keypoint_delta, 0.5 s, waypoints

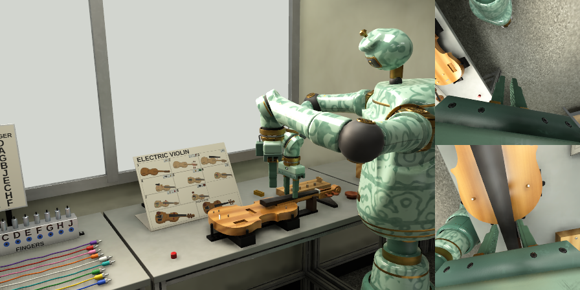R 273 581 1574, -1 100 -1, -49 0 87, 41. L 141 370 1098, 1 100 0, -12 0 -99, 13. Base. Camera 684, -1 23 97, 100 3 0

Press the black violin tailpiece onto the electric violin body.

R535444572553491464467508496 L500500500 B500500500
